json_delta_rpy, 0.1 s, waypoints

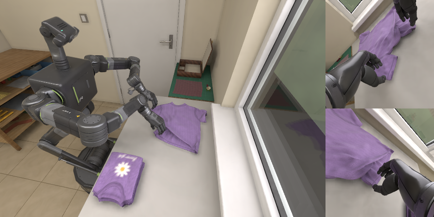R 540 -40 53, 0 -1 -100, 98 -17 1, 36, tips 16 21 125, 21 72 126, 4 72 125, -12 73 122, -27 75 109. L 444 156 52, 0 0 -100, -99 11 0, 32, tips 15 -23 124, 21 -71 125, 4 -70 126, -12 -71 121, -27 -73 109. Base. Camera 666 -626 749, -12 74 -66, 99 16 1

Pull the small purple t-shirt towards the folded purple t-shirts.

{"right": {"position": {"x": -1.7, "y": 1.3, "z": -6.7}, "rotation": {"roll": 0.1, "pitch": 0.1, "yaw": 0.2}, "grip": 0.38, "thumb": {"thumb_x": -0.1, "thumb_y": 0.1, "thumb_z": 0.0}, "index": {"index_x": 0.1, "index_y": 0.9, "index_z": 0.0}, "middle": {"middle_x": 0.0, "middle_y": -0.1, "middle_z": 0.0}, "ring": {"ring_x": 0.1, "ring_y": 0.3, "ring_z": -0.1}, "little": {"little_x": -0.1, "little_y": 0.3, "little_z": 0.2}}, "left": {"position": {"x": -4.2, "y": 0.4, "z": -8.2}, "rotation": {"roll": 0.0, "pitch": -0.6, "yaw": -0.1}, "grip": 0.33, "thumb": {"thumb_x": 0.6, "thumb_y": -0.3, "thumb_z": -0.2}, "index": {"index_x": 0.0, "index_y": 0.2, "index_z": 0.7}, "middle": {"middle_x": 0.0, "middle_y": -0.4, "middle_z": 0.5}, "ring": {"ring_x": -0.1, "ring_y": -0.3, "ring_z": 0.0}, "little": {"little_x": 0.1, "little_y": -0.3, "little_z": 0.0}}, "base": {"forward": -0.1, "left": 0.1, "turn_left": 0.0}}
